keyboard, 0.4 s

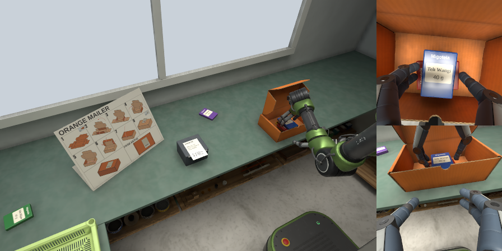R 587 838 789, -29 55 78, 94 0 35, 79, tips 0 -49 145, 12 47 147, -12 48 146. L 552 830 926, -11 97 23, 91 0 41, 78, tips 0 47 145, 12 -46 147, -12 -50 146. Base. Camera 1685, 0 68 73, 100 0 0

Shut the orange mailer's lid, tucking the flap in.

R> a3 f1 w1 L> d20 r47 s44 x1 middle 0 5 0
